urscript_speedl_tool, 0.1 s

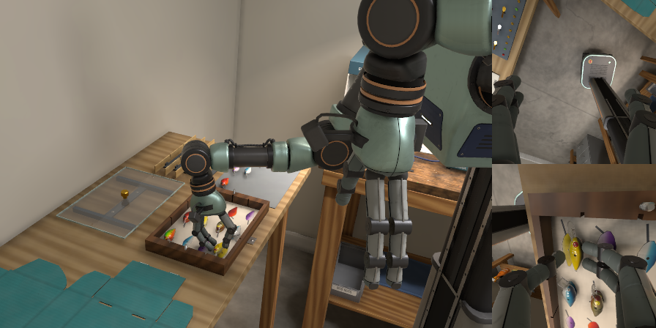R -22 732 966, 26 96 -9, -91 27 31, 20, tips 0 -20 145, 12 18 147, -12 18 146. L 150 303 438, 0 100 0, -9 0 100, 126, tips 0 75 145, 12 -74 147, -12 -74 147. Base. Camera 763, 3 46 89, 100 -7 0

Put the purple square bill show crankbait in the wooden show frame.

speedl(in_tool([-0.004, -0.010, -0.018, 0.59, -0.03, -0.04]), a=5) # right
rq_move(213) # right
set_thumb([0.000, 0.000, 0.000]) # right
set_index([0.000, 0.000, 0.000]) # right
set_middle([0.000, 0.000, 0.000]) # right
speedl(in_tool([0.000, 0.000, 0.000, 0.00, 0.00, 0.00]), a=5) # left
rq_move(0) # left
set_thumb([0.000, 0.000, 0.000]) # left
set_index([0.000, 0.000, 0.000]) # left
set_middle([0.000, 0.000, 0.000]) # left
set_base([0.000, 0.000, 0.00])
